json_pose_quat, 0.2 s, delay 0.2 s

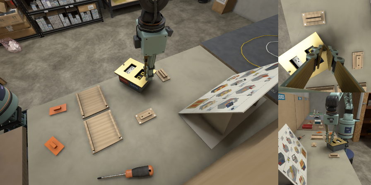R 922 -436 97, 0 0 -100, -24 -97 0, 16. Base. Camera 689 -809 570, 25 52 -82, 89 -45 -1
{"arm": {"position": [0.922, -0.436, 0.097], "rotation": [0.000, 0.992, -0.123, 0.002], "gripper": 0.016}, "base": [0.000, 0.000, 0.000]}

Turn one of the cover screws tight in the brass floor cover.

{"arm": {"position": [0.920, -0.434, 0.117], "rotation": [0.000, 0.998, -0.071, 0.001]}}
